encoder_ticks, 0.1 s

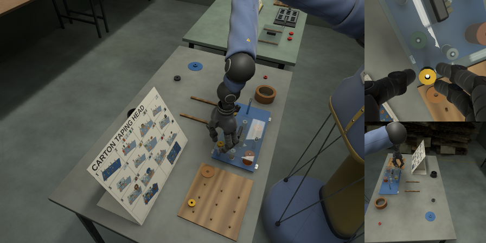R joints 111 10 -113 108 -66 14 53, 658 99 101, 0 0 -100, -69 73 0, 30, tips 0 -27 177, 15 26 178, -15 25 178. Torso joints 647. Base. Camera 760 756 903, 5 -69 -73, -100 -8 0
3312,2158,762,3274,1301,2207,2656,30,0,-27,177,15,26,178,-15,25,178,647,0,0,2048

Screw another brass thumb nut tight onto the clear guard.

3336,2148,733,3274,1336,2222,2391,30,0,-27,177,15,26,178,-15,25,178,647,0,0,2048
